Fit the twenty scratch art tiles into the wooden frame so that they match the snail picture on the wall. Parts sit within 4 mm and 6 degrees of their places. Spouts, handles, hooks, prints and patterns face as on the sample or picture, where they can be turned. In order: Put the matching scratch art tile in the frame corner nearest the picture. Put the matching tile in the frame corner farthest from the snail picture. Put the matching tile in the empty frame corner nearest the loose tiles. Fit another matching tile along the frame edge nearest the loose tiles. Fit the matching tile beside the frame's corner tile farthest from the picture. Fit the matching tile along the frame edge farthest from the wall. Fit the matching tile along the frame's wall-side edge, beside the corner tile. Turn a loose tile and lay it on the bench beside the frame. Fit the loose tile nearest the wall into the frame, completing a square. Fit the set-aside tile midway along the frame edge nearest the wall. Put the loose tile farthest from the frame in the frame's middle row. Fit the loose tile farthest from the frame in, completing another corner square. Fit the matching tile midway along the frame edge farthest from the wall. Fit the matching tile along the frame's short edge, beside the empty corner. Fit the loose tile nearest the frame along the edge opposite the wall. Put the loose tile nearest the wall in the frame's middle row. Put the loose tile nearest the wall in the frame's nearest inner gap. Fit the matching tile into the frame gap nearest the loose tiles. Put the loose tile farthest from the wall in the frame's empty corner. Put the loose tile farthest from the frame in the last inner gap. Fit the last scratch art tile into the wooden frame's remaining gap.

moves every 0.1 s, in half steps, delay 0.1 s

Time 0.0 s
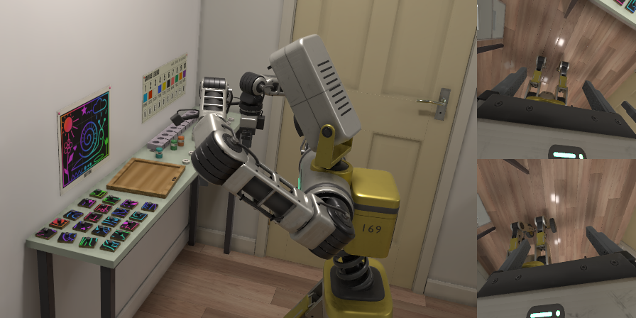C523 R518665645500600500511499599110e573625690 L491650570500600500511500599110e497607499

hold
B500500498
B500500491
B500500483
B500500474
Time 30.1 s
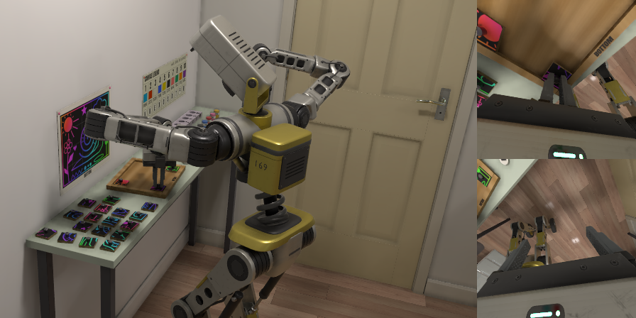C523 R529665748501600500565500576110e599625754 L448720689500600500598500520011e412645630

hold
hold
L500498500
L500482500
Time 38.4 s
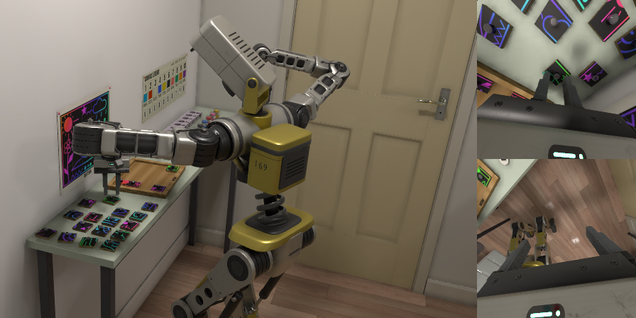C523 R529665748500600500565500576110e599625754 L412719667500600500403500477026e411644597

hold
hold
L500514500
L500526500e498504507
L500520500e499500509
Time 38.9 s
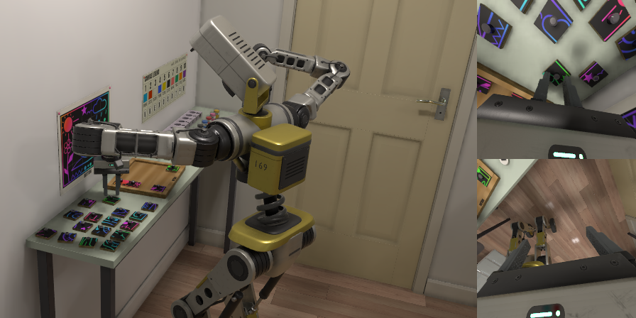C523 R529665748500600500565500576110e599625754 L412720667500600500403500477026e411644598

L500508500500500500474
hold
hold
hold
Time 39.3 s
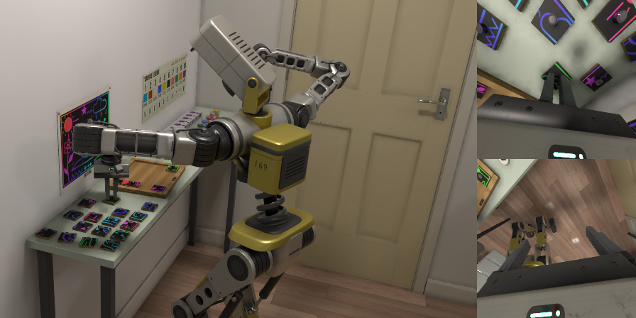C523 R529665748501600500565500576110e599625754 L412723667500600500403500477011e411644599

L500498500
L500480500
L501460502
L501446504500502500500
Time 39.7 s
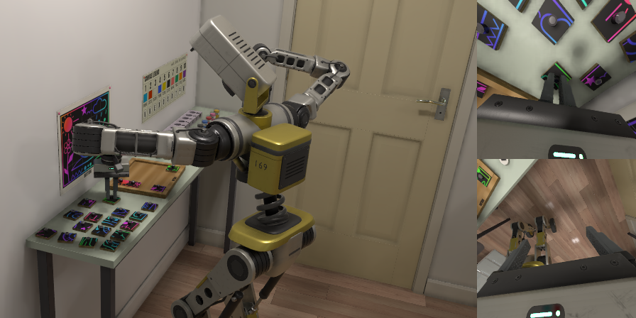C523 R529665748501600500565499576110e599625754 L412722667500600500403500477011e411644598

L502442508500508500500
L507452517500522500500
L515468529500536500500
L520482544500552500500
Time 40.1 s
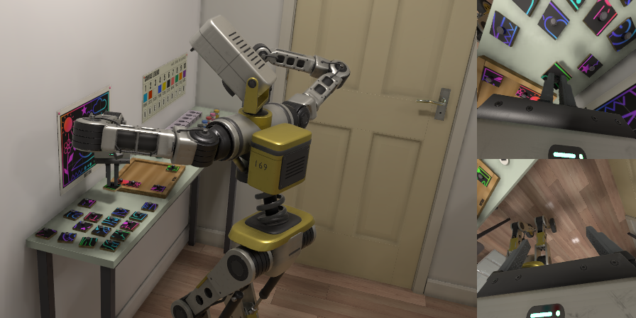C523 R529665748501600500565499576110e599625754 L413710668500600500401500485011e412640598

L525492555500566500500
L530498564500578500500e496490568
L534500569500586500500
L534500571500590500500
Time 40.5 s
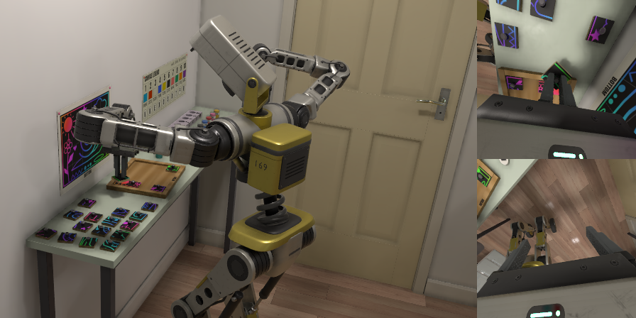C523 R529665748501600500565499576110e599625754 L418708680500600500405500532011e411638610

L534500571500590500500
L533500574502590499500
L533500574502590499500
L534500571500590500500e518502574
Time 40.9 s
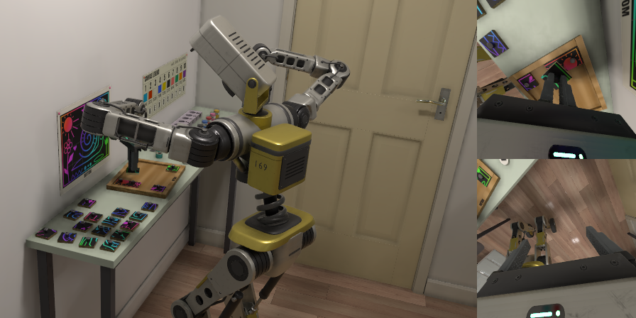C523 R529665748501600500565499576110e599625754 L426707696500600500447500585011e412639627

L535500573500590500500e522504573
L535500573502592499500e526506571
L534500571502592499500
L532498572502590501500
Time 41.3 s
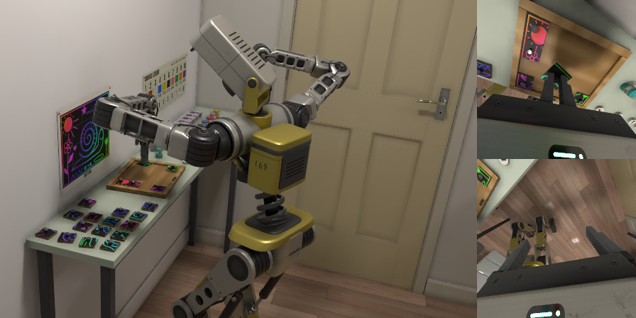C523 R529665748501600500565499576110e599625754 L434708714500600500522500598011e418641647

L532500572501588502500
L531504566500582500500
L528506556500572500500
L522516544500556500500
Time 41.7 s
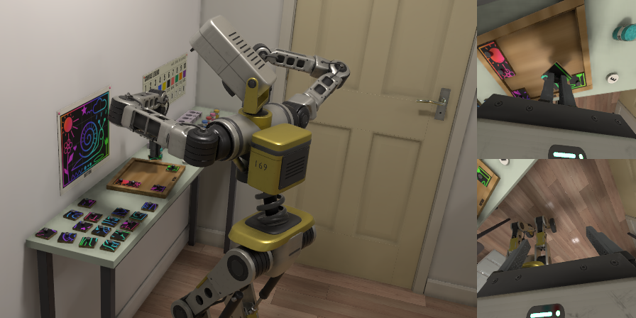C523 R529665748501600500565499576110e599625754 L441708727500600500571500571011e425643658

L514526533502542499500
L509534522502528499500
L506536513501518502500
L504528505
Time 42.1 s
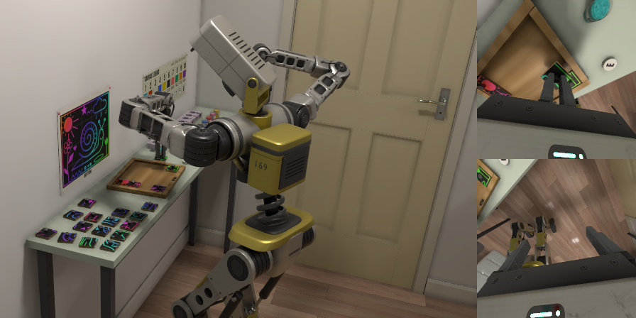C523 R529665748501600500565499576110e599625754 L444713735501600500590499543011e430648665

L501518502
hold
hold
hold
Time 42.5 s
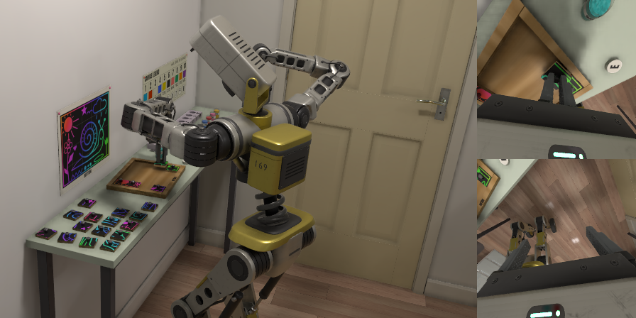C523 R529665748501600500565499576110e599625754 L445717736500600500592500540011e432650666

L500508500500506500500
L500518500500510500500
L502518501
L503510503
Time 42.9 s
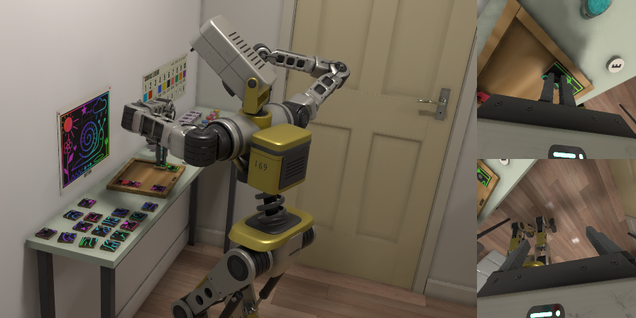C523 R529665748501600500565500576110e599625754 L445719736500600500593500536011e432651666

L502506501
L502504499500498500515
hold
hold
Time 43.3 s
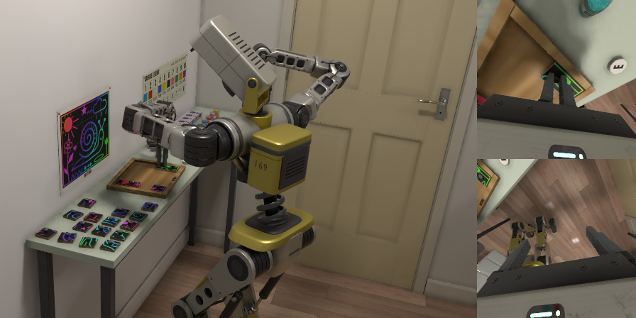C523 R529665748501600500565500576110e599625754 L445721736500600500593500536011e432652667

hold
L500498500
L500482500
L498464494
L494456479500496500500
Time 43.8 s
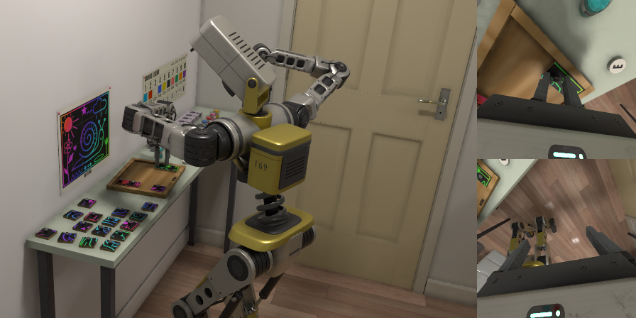C523 R529665748501600500565500576110e599625754 L445720736500600500593500537026e432651666

L488458460500490500500
L482470434499484498500
L477482411499480498500
L468492390500476500500
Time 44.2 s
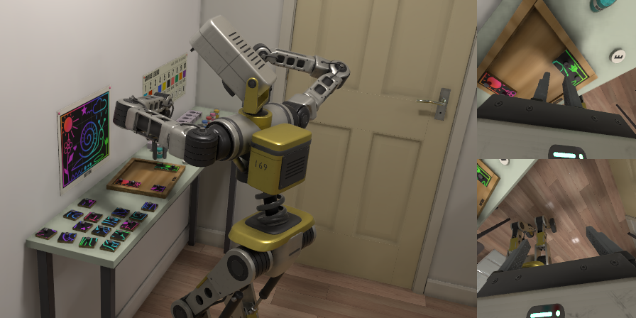C523 R529665748500600500565500576110e599625754 L443711727500600500590500543026e425646658

L466500375500472500500e443482384
L464502369500470500500e454484376
L465500366498468499500e467488372
L465500366498468499500
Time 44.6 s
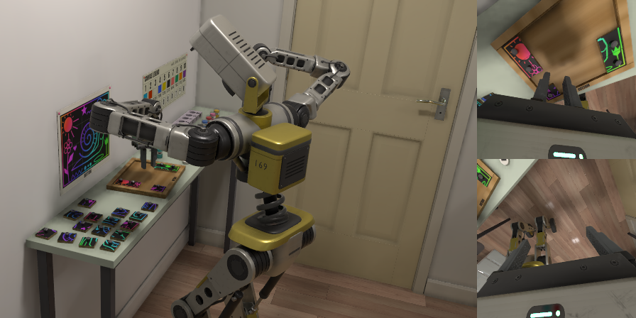C523 R529665748500600500565500576110e599625754 L436710701500600501580500560026e413642634

L463500367498470499500
L463502367498470501500
L463502367498470501500
L463502367499470498500
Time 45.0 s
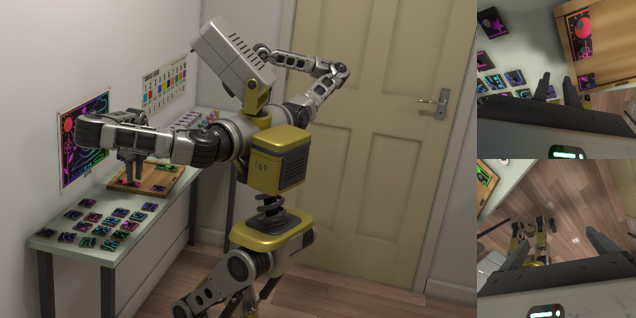C523 R529665748500600500565500576110e599625754 L428710672500600501564500577026e411642603

L463502367500470500500e556514355
L463500367498470501500
L464500369498470501500
L463502367498468499500
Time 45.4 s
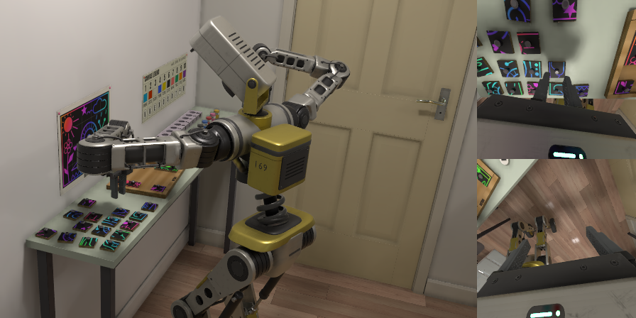C523 R529665748500600500565500576110e599625754 L420710644500600501545499589026e422646571

L463502367498470501500
L467504378498472501500
L472506394498476501500
L476516415498482499500
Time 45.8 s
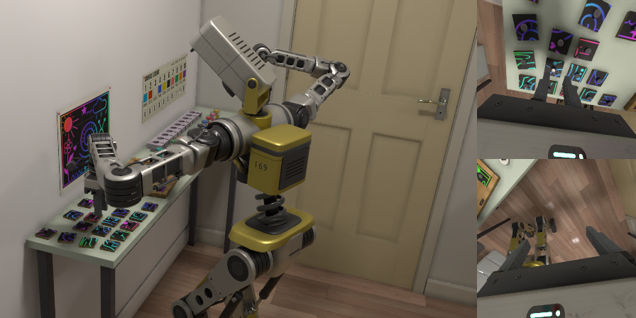C523 R529665748500600500565500576110e599625754 L413710616500600501524499597026e444654550

L480526435498486499500
L487532458498490501500
L493534477
L497526490500498500500
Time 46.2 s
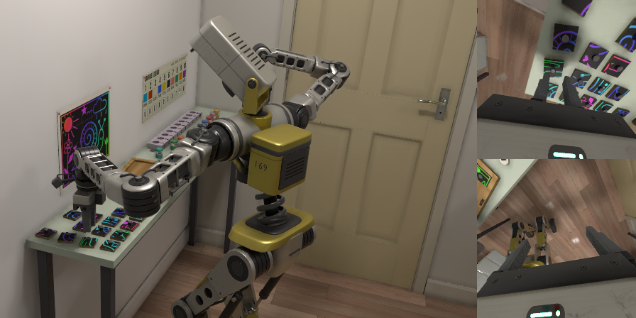C523 R529665748501600500565500576110e599625754 L409715601500600500512500599026e454656545

L499516496
hold
L500502500
hold
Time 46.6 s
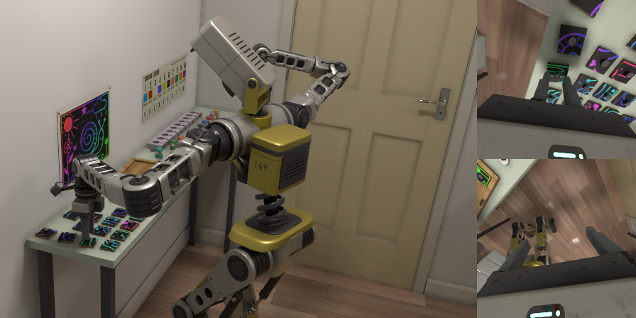C523 R529665748501600500565500576110e599625754 L409719600501600500512500599026e454656545

hold
L501514502
L501526502e495504504
L500520500e497506503
L498508501501500502474
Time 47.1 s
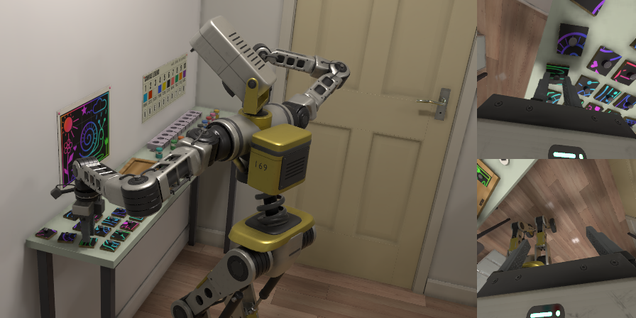C523 R529665748501600500565499576110e599625754 L409722600501600500512500599026e454656545

hold
hold
hold
L500498500
L500480500
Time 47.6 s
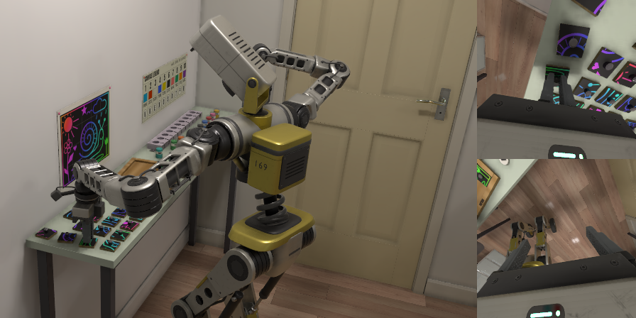C523 R529665748501600500565499576110e599625754 L409723600500600500512500599011e454656545

L500460500
L501446504500496500500
L504442511500492500500
L511452528499480498500
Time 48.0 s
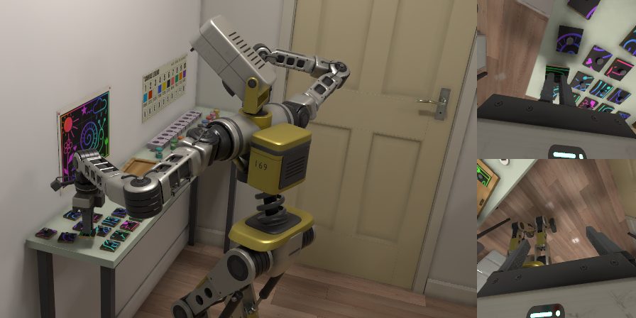C523 R529665748501600500565500576110e599625754 L409714601500600500509500600011e455656545

L519468547499468498500e471502513
L525484568500452500500
L530492585500440500500
L537498600500432500500
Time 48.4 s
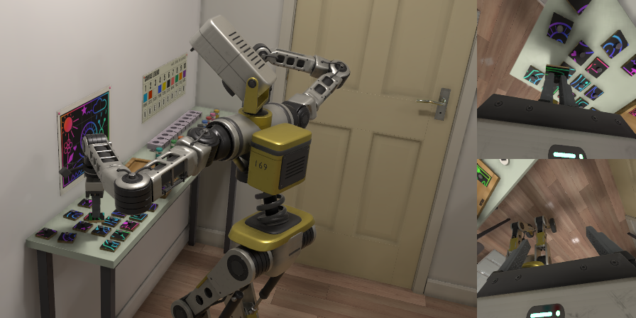C523 R529665748501600500565499576110e599625754 L413708613500600500481500598011e448656548

L539500607500424500500
L541500613502420499500
L542500615502418499500
L542500617502418499500e418464615
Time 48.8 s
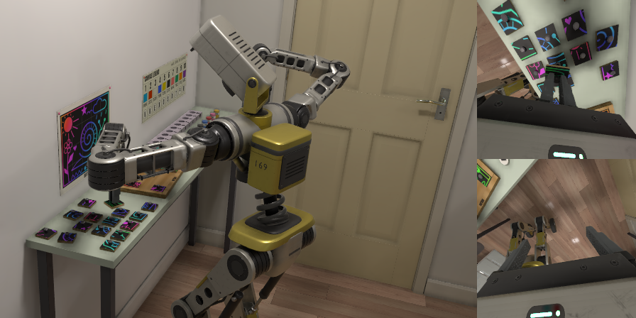C523 R529665748501600500565499576110e599625754 L422708636500600499431500573011e430649562

L544500616502416499500
L542498615502416501500
L542500617502418499500
L540500617502418499500
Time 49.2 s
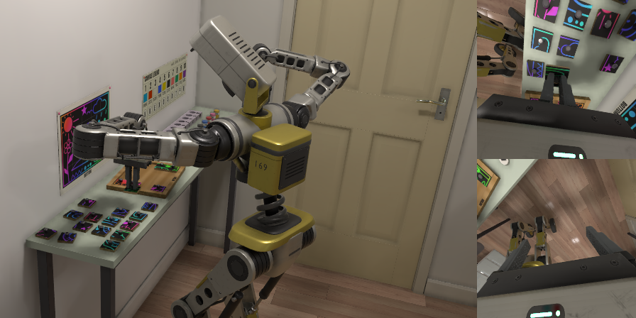C523 R529665748501600500565499576110e599625754 L431708661500600499402500519011e414642589

L542500617502416499500
L542500617502416499500e501486632
L542500617502418499500
L542500615501418502500
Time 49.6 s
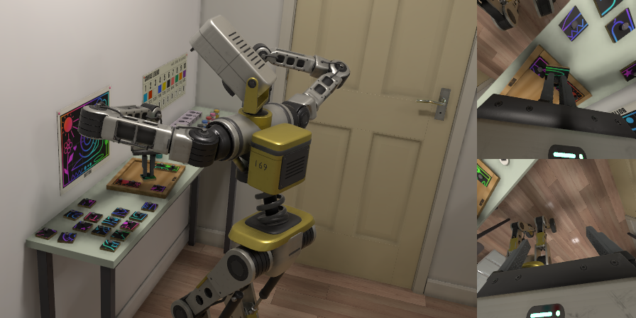C523 R529665748501600500565499576110e599625754 L441708687500600500409500459011e410639619

L541500613501418502500
L537500606502424499500
L533504593502434499500
L525516574501446502500
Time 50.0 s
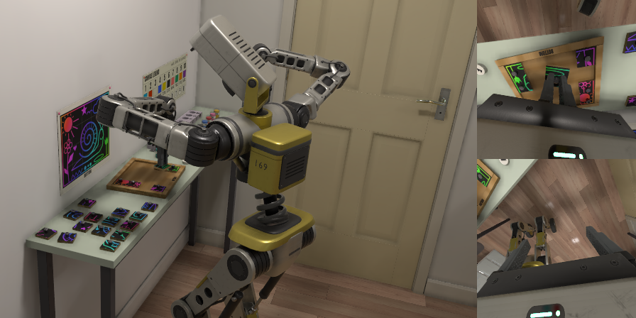C523 R529665748501600500565499576110e599625754 L450708711500600500447500415011e417639645

L518526557501458502500
L509534537502474499500
L505534522502486499500
L503528510502492499500
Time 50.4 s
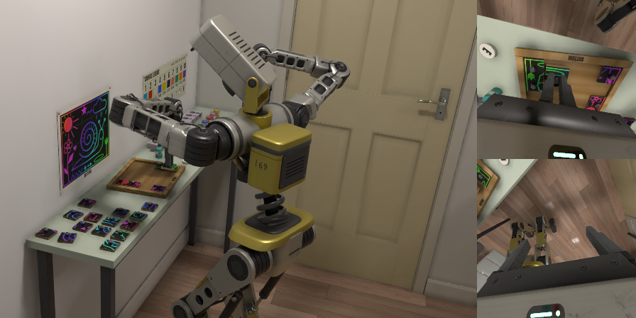C523 R529665748501600500565499576110e599625754 L453714722500600500471500404011e424643657

L501518502
L500510500
hold
hold
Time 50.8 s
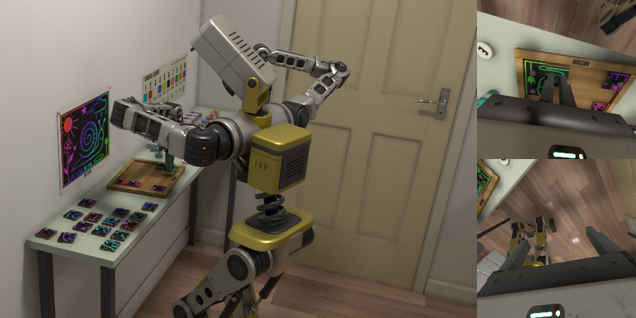C523 R529665748501600500565499576110e599625754 L454718722500600500473500404011e425646658

hold
L499508498
L499516498
L502516501
L504510505
